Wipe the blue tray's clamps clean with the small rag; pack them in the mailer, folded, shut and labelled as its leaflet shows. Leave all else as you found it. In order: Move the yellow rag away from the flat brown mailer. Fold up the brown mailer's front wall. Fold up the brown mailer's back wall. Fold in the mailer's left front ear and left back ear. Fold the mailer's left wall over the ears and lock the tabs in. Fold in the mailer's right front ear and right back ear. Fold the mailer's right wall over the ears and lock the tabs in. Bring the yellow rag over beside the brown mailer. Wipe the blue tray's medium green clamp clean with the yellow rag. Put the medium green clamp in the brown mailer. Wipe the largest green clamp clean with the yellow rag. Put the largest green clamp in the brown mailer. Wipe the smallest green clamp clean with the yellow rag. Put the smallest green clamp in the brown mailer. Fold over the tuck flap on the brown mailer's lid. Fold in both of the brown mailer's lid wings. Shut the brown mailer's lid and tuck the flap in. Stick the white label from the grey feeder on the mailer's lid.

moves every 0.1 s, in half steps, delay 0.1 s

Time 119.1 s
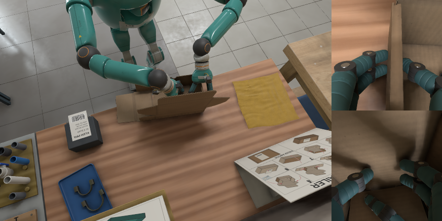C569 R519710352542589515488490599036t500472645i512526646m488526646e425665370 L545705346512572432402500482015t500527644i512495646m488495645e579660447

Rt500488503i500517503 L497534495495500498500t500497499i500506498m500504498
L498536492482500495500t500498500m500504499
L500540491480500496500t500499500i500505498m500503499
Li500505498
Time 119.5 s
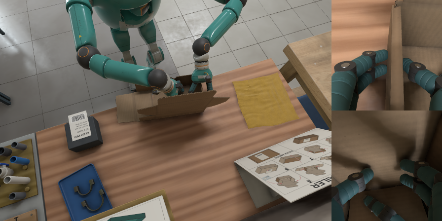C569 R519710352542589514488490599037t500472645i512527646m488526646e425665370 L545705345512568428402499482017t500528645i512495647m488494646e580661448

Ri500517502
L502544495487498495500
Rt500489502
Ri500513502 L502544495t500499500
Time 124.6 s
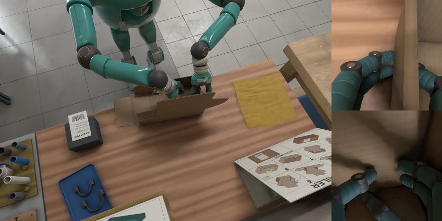C569 R519710351542590515488489599029t500478643i512523644m488526646e426665370 L546707344517575437403501475007t500527645i512504644m488503644e576662443

Lt500493498m500500499
L490542489498488487500t500492498i500503499m500502499
L490550489493488486500t500491498m500503500
L490556489491488486500m500503500
L489560492489488486500i500503498
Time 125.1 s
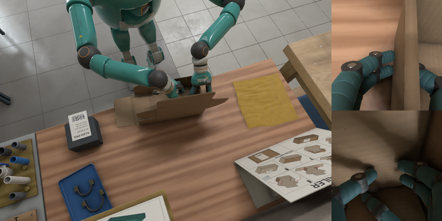C569 R519710351542589515488489599029t500478643i512523644m488526646e426665370 L546707344517574434403500476006t500527645i512504644m488503644e577662444

L490562494485488483500t500491498
L489564496485486487500
L487566500
L486564503
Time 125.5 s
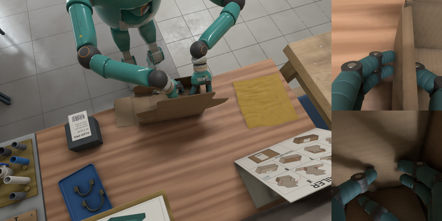C569 R519710352542589515488489599030t500478643i512522644m488526646e426665370 L546705343519567428403502476006t500527645i512504644m488504644e577663445

L486564503496486493500
L486562503
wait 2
L487552504504486494500t500491497i500502499m500501499
L487542504511486495500t500492498i500501500m500500499
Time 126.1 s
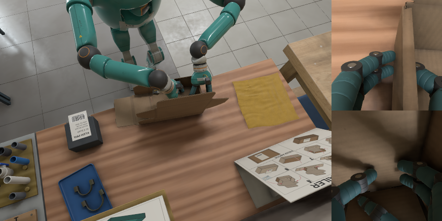C569 R519710352542589515488489599030t500478643i512523644m488526646e426665370 L546705343519567428403502476006t500527645i512504644m488504644e577663445

L488528503513488494500t500493498m500499500
L489514501511490490500
L490510498506490490500t500494499i500501500
L492510497i500502499m500501500
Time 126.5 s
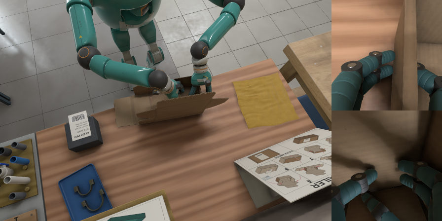C569 R519710351542589515488489599029t500478643i512523644m488526646e426665370 L545707344518576437403502475007t500527645i512503645m488502644e576661443

hold
hold
L494504496
L493496495t500495499i500501500
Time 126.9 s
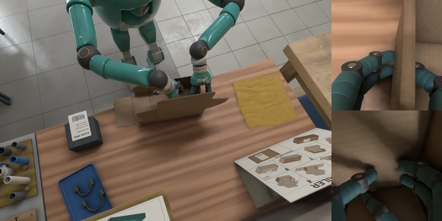C569 R519710351542589515488489599029t500478643i512523644m488526646e426665370 L546707344519576437404503473007t500527645i512504645m488503644e576661443

L495488494m500500501
L499484494m500501500
Li500503498m500503499
L502498495
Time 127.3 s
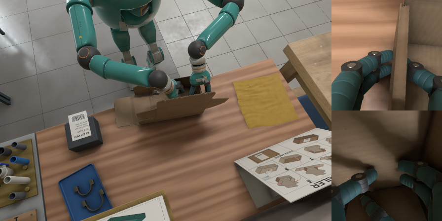C569 R519710351542589515488489599029t500478643i512523644m488526646e426665370 L545704344522575438404505472008t500526645i512501646m488501646e575660441

hold
hold
L497500490499500498500i500504498m500504498
L495500485499502498500
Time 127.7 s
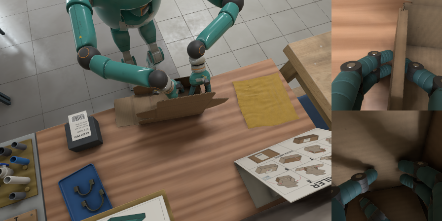C569 R519710351542589515488489599029t500478643i512523644m488526646e426665370 L545704344523575438404506471007t500525645i512502646m488501646e574660441

L491502482497504499500i500505498
L489506481496504500500
L490512485495502498500i500505498
L490518489493502499500
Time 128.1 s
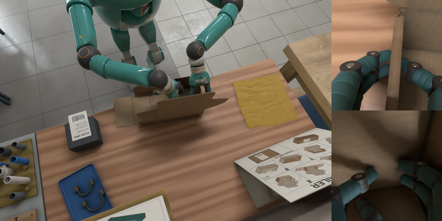C569 R519710351542590515488489599029t500478643i512523644m488526646e426665370 L545704342524574437404507472007t500524645i512500647m488499646e573660440

L492522493494502501500
L492526493494502501500
L492532493494502501500
L493538495493504499500t500498500i500505498m500505498
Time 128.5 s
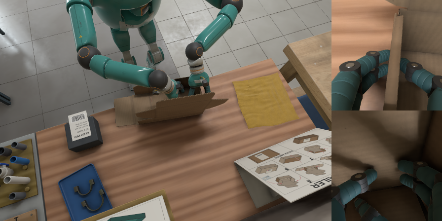C569 R519710351542590515488489599030t500478643i512523644m488526646e426665370 L544704341525570433404506471007t500523645i512499647m488499647e574662440

L493544495490504498500
L493550495490502498500
L493552495490502498500
hold
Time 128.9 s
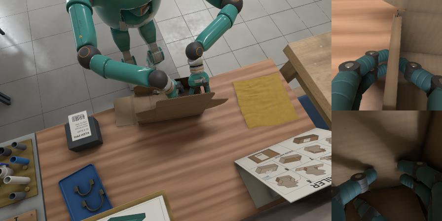C569 R519710351542589515488489599030t500478643i512522644m488526646e426665370 L544704341524569431404505472007t500522645i512498647m488497647e574662441

hold
L500552496491496491500t500497499i500509496m500509496
L505552497491492486500t500491497i500514494m500514494
Lt500484493i500518490m500518490
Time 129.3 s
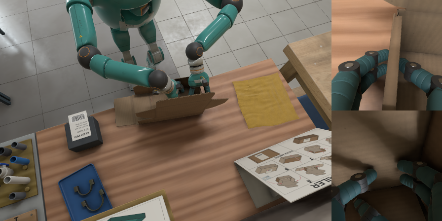C569 R519710351542589515488489599030t500478643i512522644m488526646e426665370 L544704341524569432404506471007t500521645i512498647m488497647e574662440

Lt500483493m500517491
Lt500482493
Lt500483493
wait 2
L501556497489496492500t500487495i500513493m500513493
L501558497490494489500t500491497i500510495m500511495
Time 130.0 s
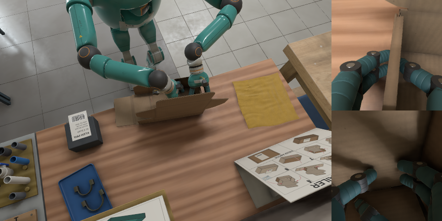C569 R519710351542589515488489599030t500477643i512522644m488526646e426665370 L545704341526569432405507470004t500521644i512500646m488500646e573662440

L503562496t500493498i500508496m500509496
L503564496t500495499i500507497m500507497
L501564497491494491500t500496499i500506497m500506497
Lt500497499i500505498m500506498
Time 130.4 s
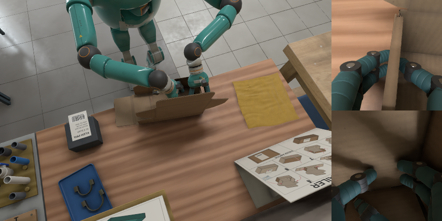C569 R519710351542589515488489599030t500477643i512522644m488526646e426665370 L545704341528568433405509470005t500522645i512500647m488500646e573663440

L501564497490494494500m500505498
Lt500497499
Li500504498
Lt500498500m500504498
Li500503499m500503499
L501554497494496496500t500499500i500501500m500501500
L501544497497498499500t500501500i500499500m500499500
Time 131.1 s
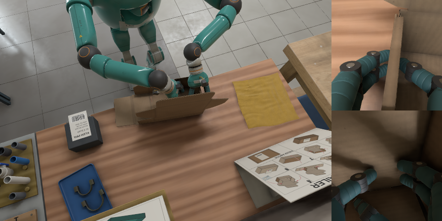C569 R519710351542589515488489599030t500477643i512522644m488526646e426665370 L545704341528569433405509470006t500523645i512499647m488499647e573663439

L500530496499500498500t500502500i500498500m500498500
L500516496499502498500t500504500i500498499m500498499
L499504494500502500500t500505500i500497499m500497499
L499490494502502504500t500512501i500480499m500480499
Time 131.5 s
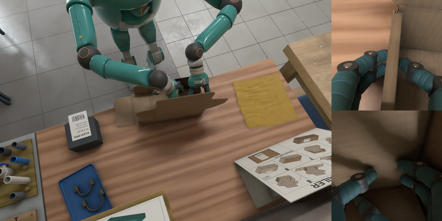C569 R519710351542589515488489599030t500478643i512523644m488526646e426665370 L544705341524573436404507472013t500526645i512496647m488495647e573662439

L497472499506506508500t500512501i500478498m500478498
L498456505512506512500t500507500i500478499m500478499e504464505
L499442512520498517500t500501500i500489500m500489500
L496434515527490524500t500496500m500496501
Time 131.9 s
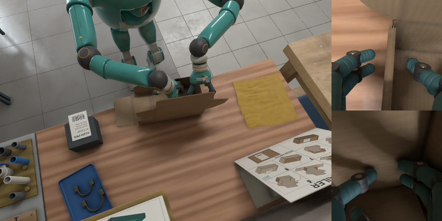C569 R519710351542589515488489599029t500478643i512523644m488526646e426665370 L543697342516579441403502475046t500537646i512474646m488473646e573657440

L495430518532480529500t500494500
L494436521534472528500t500494500
L495458518527462523500
L498484510519452515500
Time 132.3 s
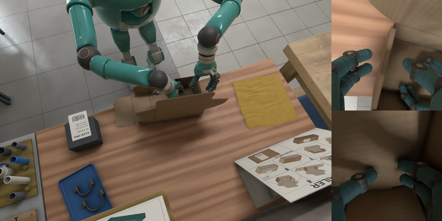C569 R519710351542589515488489599029t500478643i512523644m488526646e426665370 L541682348506592463410489458042t500531646i512472646m488471647e568648436

L500502504512448512500
L498508501511446508500
L498510501510444506500
L500512500510444506500
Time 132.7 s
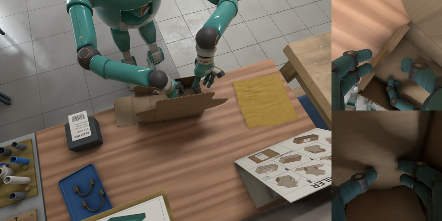C569 R519710351542589515488489599029t500478643i512523644m488526646e426665370 L540682350511596475434488426041t500530646i512472646m488472647e563645431

L501512502508446507500
L499510503508446507500
L501508502510446506500
L501508502512446505500
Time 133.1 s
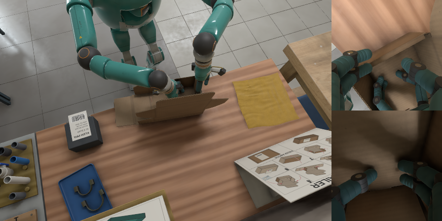C569 R519710351542589515488489599029t500478643i512523644m488526646e426665370 L540683351513598487471491405041t500530646i512472646m488472647e557645427

L502506504512446503500
L504506505514448502500
L504504503512458501500
L503504501507468501500
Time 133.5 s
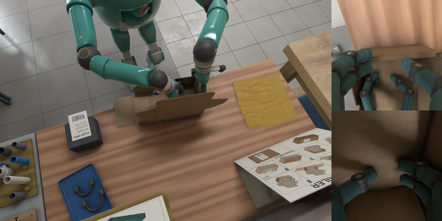C569 R519710351542589515488489599029t500478643i512523644m488526646e426665370 L540684353513599501511500401041t500530646i512472646m488472647e550644423

L503504501504482500500
L504504498
hold
hold
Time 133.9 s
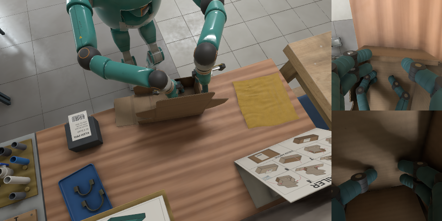C569 R519710351542589515488489599029t500478643i512523644m488526646e426665370 L540684353513599505522503402041t500530646i512472646m488472647e546644421

L502508495501514502500
L503510492501528502500
L503512492500530500500
L503512492500528500500
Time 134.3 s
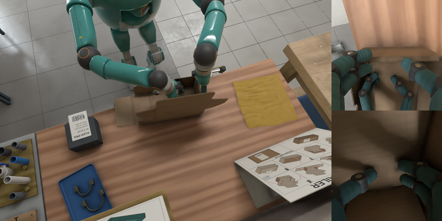C569 R519710351542589515488489599029t500478643i512523644m488526646e426665370 L540685352513599504509503400041t500530646i512472646m488472647e547644421

L502514495501518502500
L503516496
L503518496
L503520496
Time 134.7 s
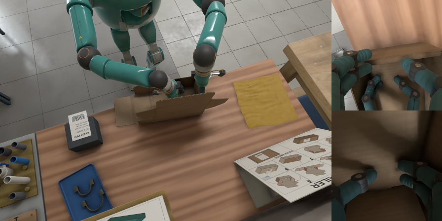C569 R519710351542589515488489599029t500478643i512523644m488526646e426665370 L540687352513599502498503400041t500529645i512472646m488471647e548646421

L503526496m500501500
L503530496
hold
L504530498t500498500i500501500
Lt500494499i500504499m500504500
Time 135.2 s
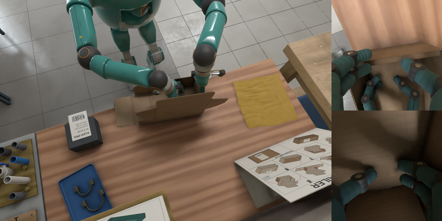C569 R519710351542589515488489599029t500478643i512523644m488526646e426665370 L540687352513599502498502400041t500529645i512472646m488471646e548646421

Lt500491498i500506499m500507500
L504528498t500490498i500506499
R499532503 L504520498m500507500
R499526503 L505510497t500498500i500501500
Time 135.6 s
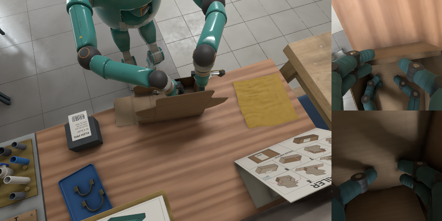C569 R519710351542589515488489599029t500478643i512523644m488526646e426665370 L540687352513599502498503400031t500522643i512477645m488472645e548646421

R501522502 L506502495t500502501i500499501m500504501
R501518502 L506494495t500504502i500497501m500502501
R499512503 L505486497t500505502m500499501
R499506503 L504480498t500506501i500495501m500496501
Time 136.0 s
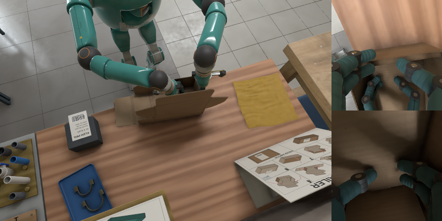C569 R519710351542590515488489599030t500478643i512522644m488526646e426665370 L541687352513599503498503400030t500523644i512477646m488476646e547645421

R498498501 L499480498499498503500
R496494500 L495484498499496503500
L496492500i500499500
Rm500501500
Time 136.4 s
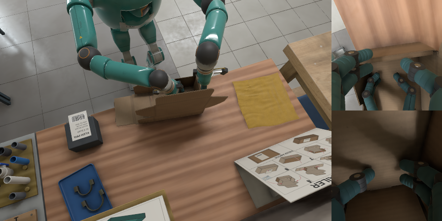C569 R518709351541590515488489599036t500473645i512526646m488526646e425665369 L540682351511599503500503400039t500529645i512472647m488472647e546643421

R500500500t500499500
R500498500 L500500500
R502490499 L498498501
R502476499497500499500 L494496501499498503500
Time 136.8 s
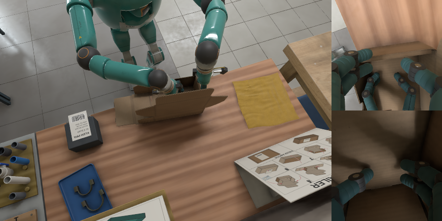C569 R518709351541590515488489599038t500472645i512527646m488527646e425664369 L540682352512599503500503400040t500529645i512472647m488472647e546643421

R490460494494498501500 L474496497498488514500
R473448486492496502500 L450498493498476528500
R464438482492494502500 L435500490497470535500
R462434481491494504500 L429500488496468538500
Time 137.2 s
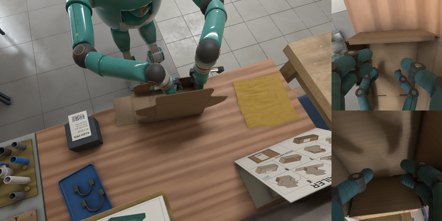C569 R515699349541591512486493599038t500472645i512527646m488527646e423660369 L532681351497600502512502401040t500529645i512472647m488472647e545643421

R462432481491494504500 L428500489494468538500
R458436483491494504500 L431500491494470538500
R442458490494492505500 L453498494498480528500
R424482499496490506500 L476500496500490513500
